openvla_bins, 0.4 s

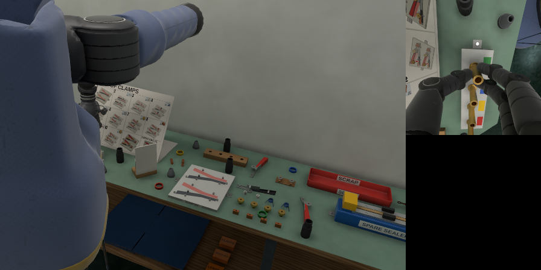R -485 15 1476, -8 90 43, -37 37 -85, 3, tips 0 -12 176, 15 15 178, -15 11 178. Base. Camera 863, 6 -87 -49

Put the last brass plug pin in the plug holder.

127 135 132 129 128 129 0 128 128 128 128 128 128 128 128 128 128 128 128
